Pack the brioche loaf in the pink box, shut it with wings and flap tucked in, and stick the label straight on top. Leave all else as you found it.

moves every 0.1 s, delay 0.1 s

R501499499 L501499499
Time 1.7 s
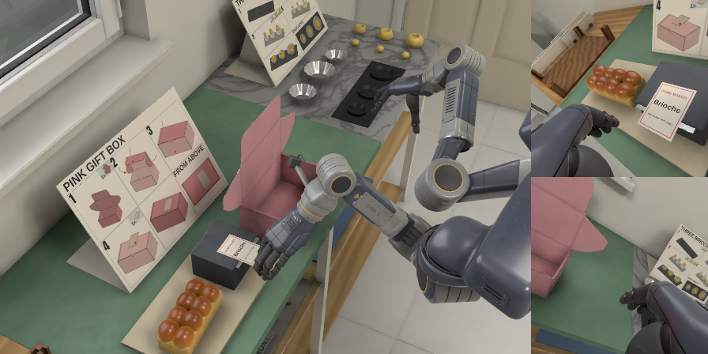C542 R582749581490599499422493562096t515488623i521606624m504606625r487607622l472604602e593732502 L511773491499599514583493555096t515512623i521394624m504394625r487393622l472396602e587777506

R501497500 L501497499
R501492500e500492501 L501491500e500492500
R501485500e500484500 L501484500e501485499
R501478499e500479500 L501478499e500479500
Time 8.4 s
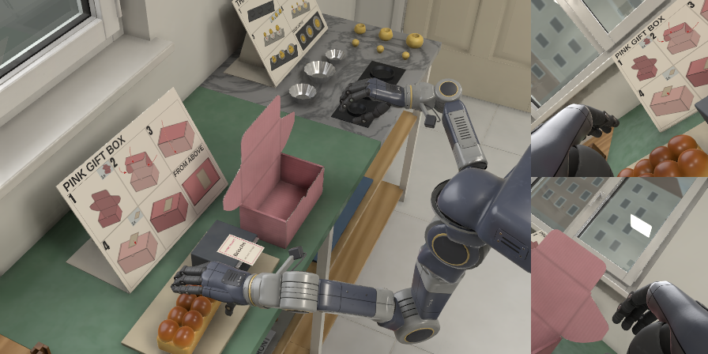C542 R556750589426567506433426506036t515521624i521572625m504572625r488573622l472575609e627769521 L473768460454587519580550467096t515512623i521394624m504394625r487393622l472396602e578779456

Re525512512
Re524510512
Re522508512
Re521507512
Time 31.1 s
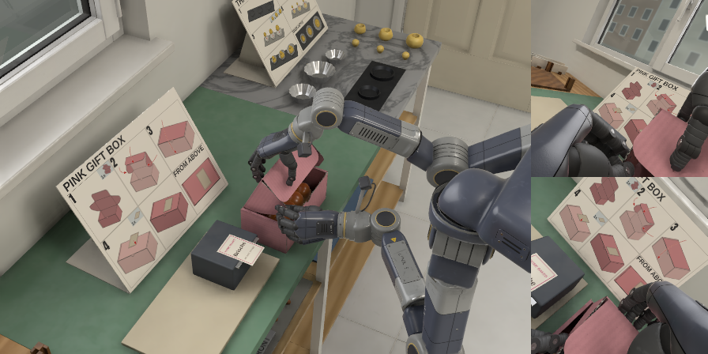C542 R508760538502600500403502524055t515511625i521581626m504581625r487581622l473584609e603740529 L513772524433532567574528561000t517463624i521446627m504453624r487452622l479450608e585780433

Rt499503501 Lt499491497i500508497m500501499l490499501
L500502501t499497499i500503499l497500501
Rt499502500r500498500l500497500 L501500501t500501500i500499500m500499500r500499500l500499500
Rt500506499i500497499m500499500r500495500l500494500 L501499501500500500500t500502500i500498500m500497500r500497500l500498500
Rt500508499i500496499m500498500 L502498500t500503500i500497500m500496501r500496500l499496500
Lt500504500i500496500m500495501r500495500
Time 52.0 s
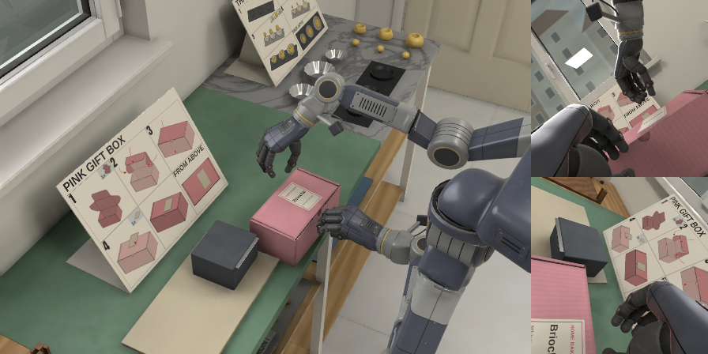C542 R511768554494600499407494463027t516526624i521568625m504568625r487568621l473571609e607738543 L541784521437568538558574465016t515468623i521438625m504438625r487437622l472435609e565772416

R499500494499501501500t499500500 L501530519500498499500t501493498i500504499m500502499
L493520516t500500501i500501500m501500500
L487509513t500499500i500501500m500501500
L485502510t500495499i500502500m500502500
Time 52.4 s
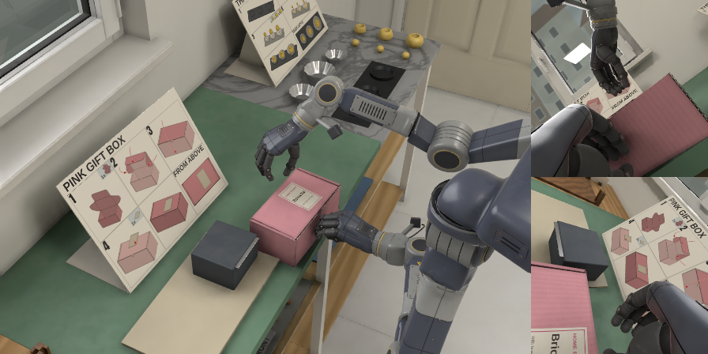C542 R510768553493600498407493464027t515526624i521568625m504568625r487568621l473571609e607739543 L537793529437568537559573466011t515466624i521440625m504440625r487437622l472436609e572776422

L486500509t500502501i500499501m500499501
L487500508m500497501
L487499508
L489499506i500499500m500497501
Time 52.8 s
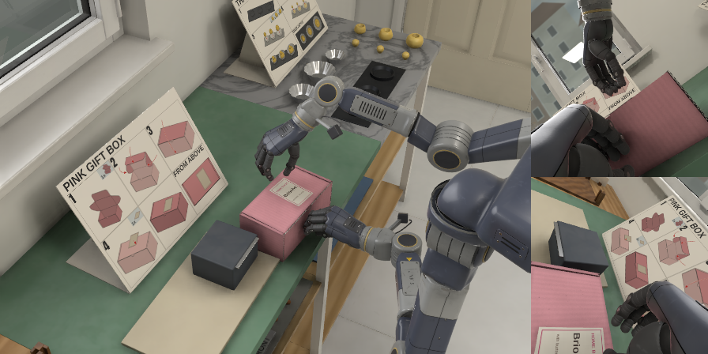C542 R510768553493600498407493464027t515526624i521568625m504568625r487568621l473571609e607739543 L532794532437568537559573466014t515468625i521439626m504439625r487437622l472436609e575777425

L493499504t500501500
L497500502
hold
Lm499499500
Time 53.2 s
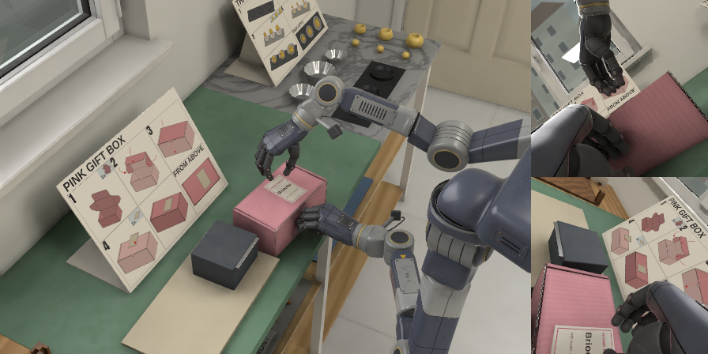C542 R510768553493600498407493464027t515526624i521568625m504568625r487568621l473571609e607739543 L530794533437568537559573466016t515468625i521438626m504437626r487437622l472436609e576777426

hold
L501499500
hold
R501504500 L504498497m500500499
R501512502501500500500 L510496492
R501517503502500499500 L514492487m501501500e486494490
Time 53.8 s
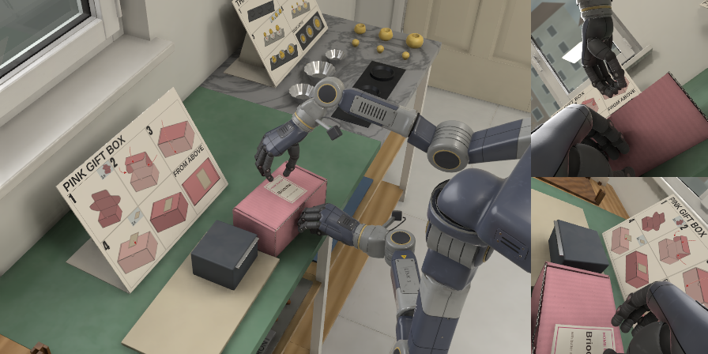C542 R510771553493600498407493464027t515526624i521568625m504568625r487568621l473571609e608740542 L531793532437568537559573466016t515468625i521438626m503437625r487437622l472436609e575777424

R502517502 L516489482
R501515501 L512483477500501500500
R502514500 L501474472500503501500
R502512500 L492469469500505502500
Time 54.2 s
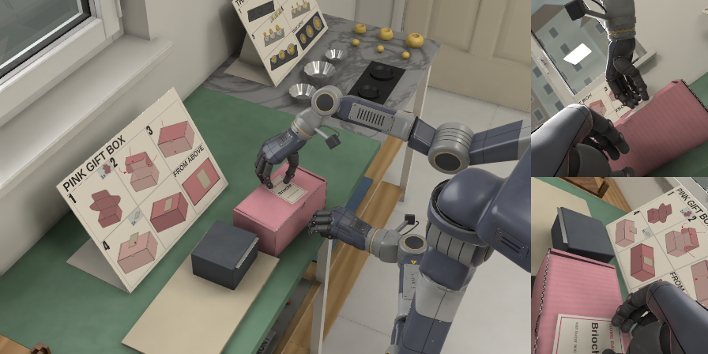C542 R510776554493600500407494464028t516525624i521568625m504568625r487568621l473571609e608740542 L535785522437568539558574465015t515468625i521438626m504438625r487437622l472436609e566771415

L486467469501505501500
R501512500 L481467470501505501500e480467462
R501512500500500500500 L478469470501505501500e482461461
Rt498501500 L476471470501505501500e488455460
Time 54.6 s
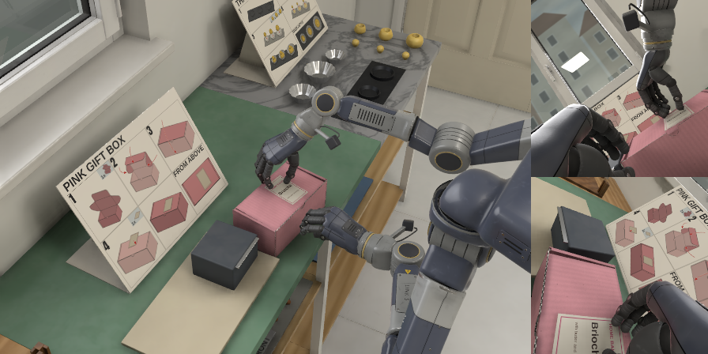C542 R510776554494600500407494464028t516525624i521568625m504568625r487568621l473571609e608740542 L528771508440566545553575461015t515468625i521438626m504438625r487438622l472436609e558756398

R502512500 L473473470501504502500e504455459
Rt497502500 L475478474501504502500e521465465
L481484480500503501500e527479473
L489490487500502500500e520489485
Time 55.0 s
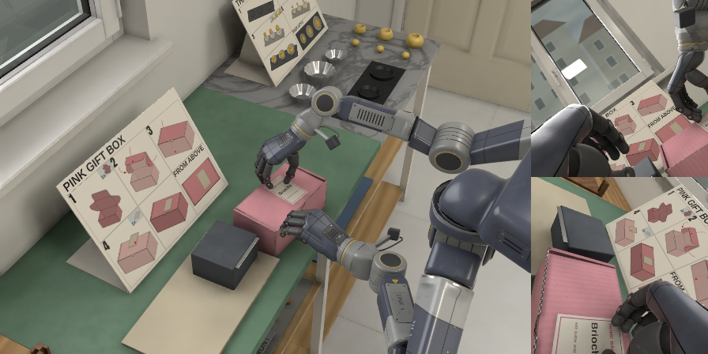C542 R510776554494600500407494464028t516525624i521568625m504568625r487568621l473571609e608740542 L518761497441564549550576459015t515468625i521438626m504438625r487437622l472436609e564741383

Rt497502500 L495496495
L498499500
hold
Rt497503500
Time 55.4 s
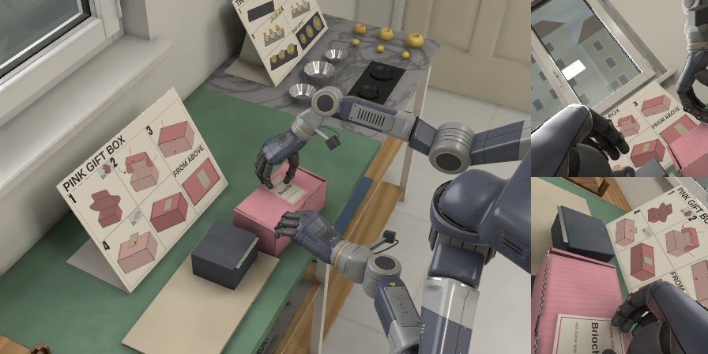C542 R510776554494600500407494464028t516525624i521568625m504568625r487568621l473571609e608740542 L517760496442564550550576459015t515468625i521438626m504438625r487438622l472436609e566740381

hold
Rt496503501
L501500500
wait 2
Rt496503499
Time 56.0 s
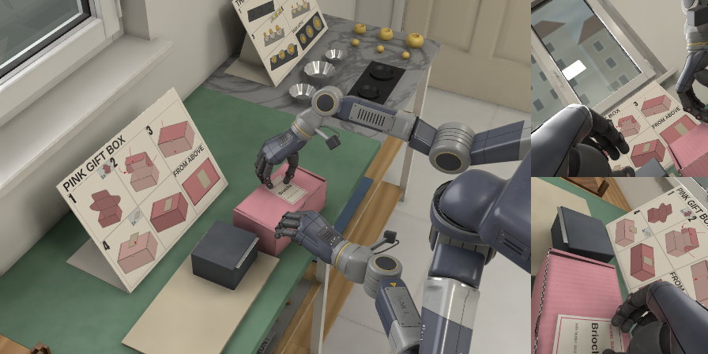C542 R510776554494600500407494464028t515525625i521568625m504568625r487568621l473571609e608740542 L517760495442564550549576459015t515468625i521438626m504438625r487437622l472436609e566740381

hold
R501513501500500500500 Lt500503500i500496500m500497500r500497500l500497500
R501512501501500497500t496503499 Lt500512500i500488500m500488500r500489500l500489500
R500511500502500494500 Lt500518500i500482500m500482500r500486500l500487500
Lr500488500l501487500
R501508501 Lr500492500l501491500
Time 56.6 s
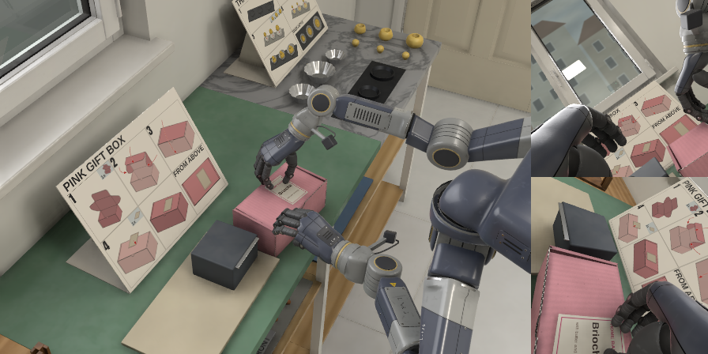C542 R510776554499600502407500464025t513527624i521566625m504567625r487568621l473571609e605736542 L517760495442565550550576459050t515485625i521420626m504420625r487423622l472420610e566740381

R504501501
R505493499501499499500t499501499i500503501
R511492492501496499500t502499500 Lr500499500
R517495486500493500500t503498500
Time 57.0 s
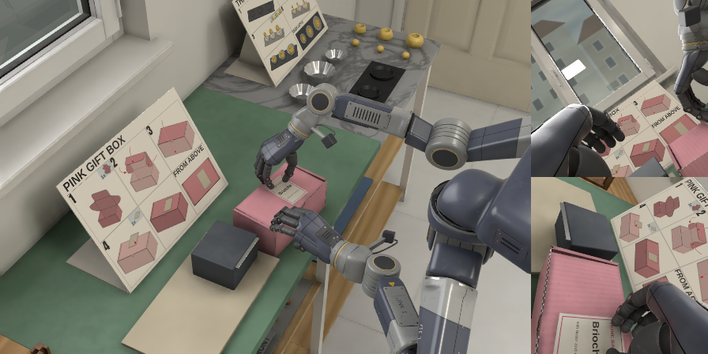C542 R512775553500600503408501462025t512528624i521568626m504568625r487568621l473571609e607738542 L516760496442565549550576458053t515487625i521420626m504419625r487420622l473417610e566740381

R515505489500495500500i500499500
R507510496
R503512499
R502511500
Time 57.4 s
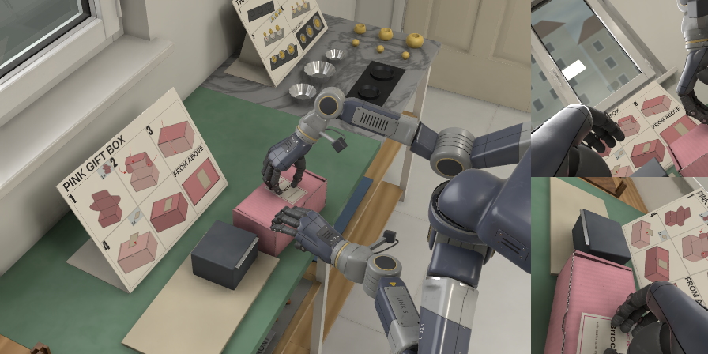C542 R515776550499600503409500458026t515526624i521567625m504568625r487568621l473571609e609743541 L517760495442565549550576459053t515487625i521420626m504419625r487419622l473417610e566740381

hold
Ri500502501
Ri500503501
R503509501m499501501
R504501500t500499501i500504501
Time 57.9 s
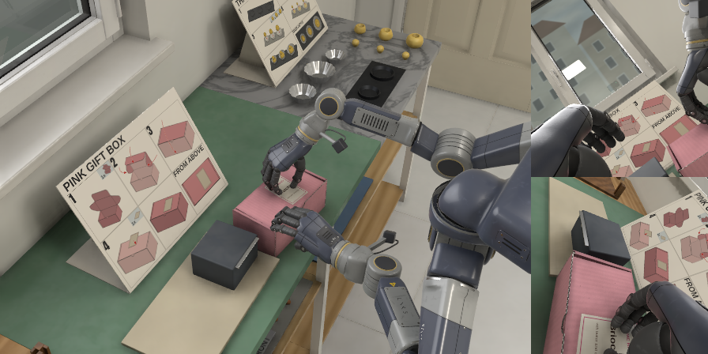C542 R515777549499600502409500458026t515526624i521566625m504567625r487568621l473571609e609743541 L517760495442565550550576459053t515487625i521420626m504419625r487419622l473417610e566740381

R506493498500499498500
R512492492500497499500m500501501
R517495487501495500500i501500500
R514505490i500499500m501500500
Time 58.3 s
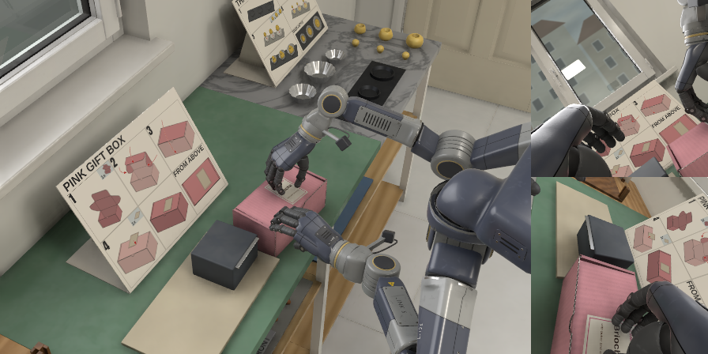C542 R519775546500600503411501454029t515525625i521569626m504569626r487568621l473571609e612747541 L516760496442565549550576459053t515487625i521420626m504419625r487419622l473417610e566740381

R506510496
R502511500m500499499
R501511500i500499500
hold
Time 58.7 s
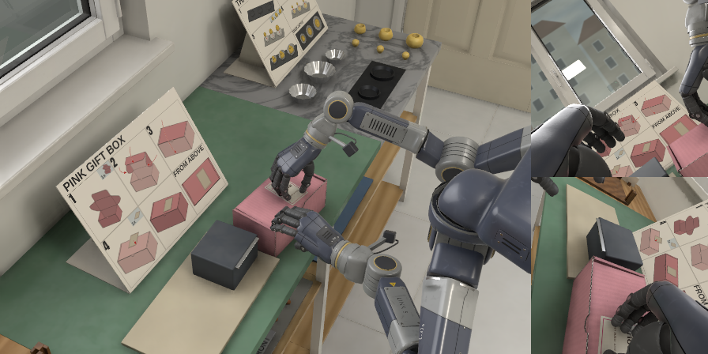C542 R520777545498600503412500453028t514525625i521567625m504567625r487568621l473571609e613749540 L517760495442564550550576459053t515487625i521420626m504419625r487419622l473417610e566740381

Rt501501499i500501500
Rt501502499
R503509501
R503501501i500502501m500501501
R503491501t501504499i500501500
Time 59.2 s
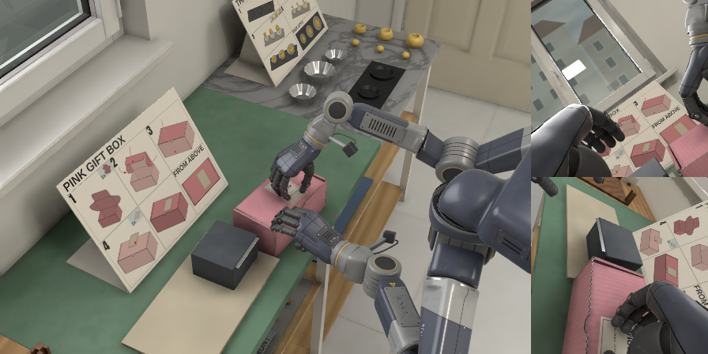C542 R520777545499600503412500453027t515525624i521567625m504567625r487568621l473571609e613749540 L517760496442565550550576459053t515487625i521420626m504419625r487419622l473417610e566740381

R504477502t501508499i500497500m500498500
R506467502500501502500t500499501i500500501m500500499
R513468505499507508500i500501501m500501500
R522473509498514515500m500501500
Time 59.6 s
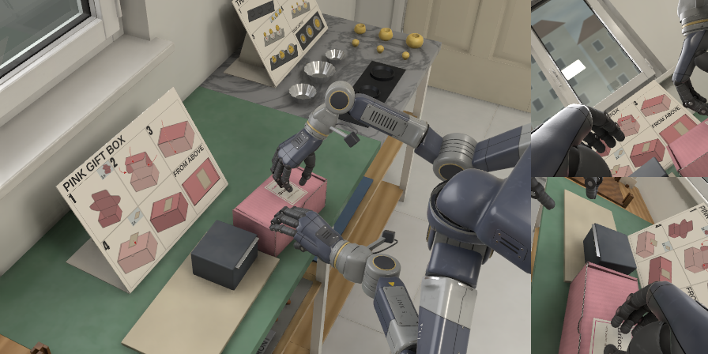C542 R522765547495600502410496457025t515527624i521567626m504568625r487568621l473571609e614749541 L516760496442565550550576459053t515487625i521420626m504419625r487419622l473417610e566740381

R531480513497518521500
R536484515496521524500
R537485516496522524500
R537486516497522524500
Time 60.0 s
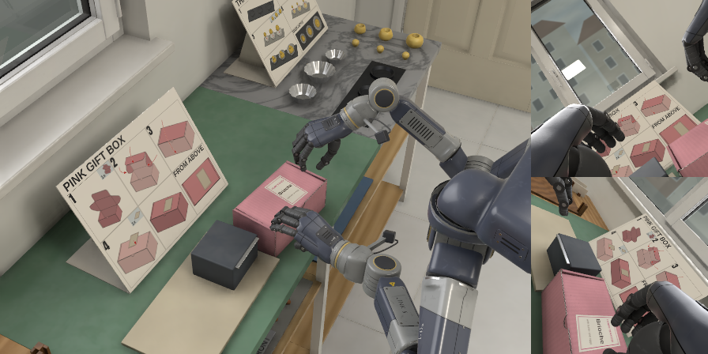C542 R534758552466594503407467482027t515526625i521568626m504568625r487568621l473571609e633768535 L517760496442565550550576459053t515487625i521420626m504419625r487419622l473417610e566740381

R537486515497522525500
R536487514497521524500
R529489512497518520500
R520493508498513514500
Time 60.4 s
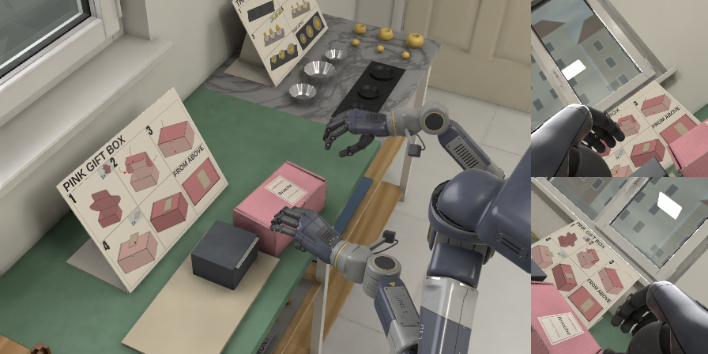C542 R548751559438577515424436512027t515526625i521568626m504568625r487568621l473571609e654779521 L517760496442565550550576459053t515487625i521420626m504419625r487419622l473417610e566740381

R511497504499506507500
R504499502500502502500
hold
hold
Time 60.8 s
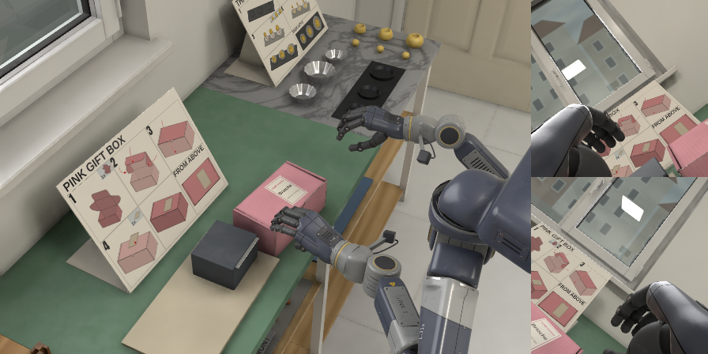C542 R551750561432571519432430519027t515526625i521568626m504568625r487568621l473571609e657780518 L516760496442565549550576459053t515487625i521420626m504419625r487419622l473417610e566740381

hold
hold
L502499499
L503498499
hold
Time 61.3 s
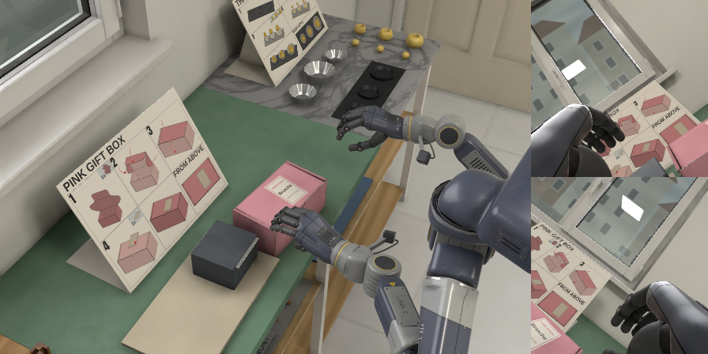C542 R551750561433571519431430519027t515526625i521568626m504568625r487568621l473571609e657780518 L517760495442565550550576459053t515487625i521420626m504419625r487419622l473417610e567739381

hold
hold
hold
hold
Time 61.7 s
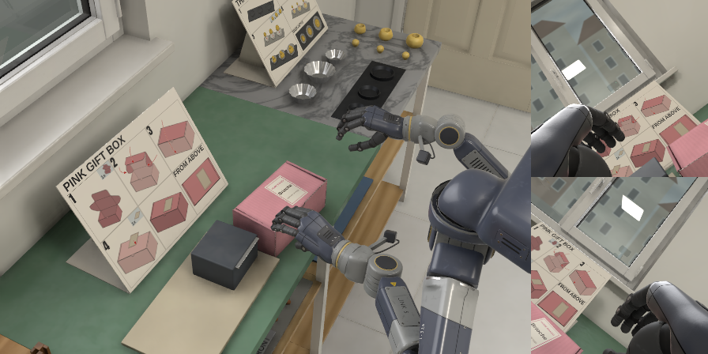C542 R551750561433571519431430519027t515526625i521568626m504568625r487568621l473571609e657780519 L517760495442565549550576459053t515487625i521420626m504419625r487419622l473417610e567739381

hold
hold
hold
hold
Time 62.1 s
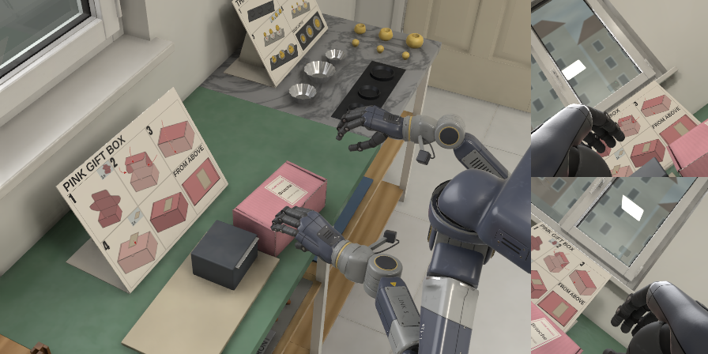C542 R551750561433571519431430519027t515526625i521568626m504568625r487568621l473571609e657780519 L517760495442565549550576459053t515487625i521420626m504419625r487419622l473417610e567739381

done
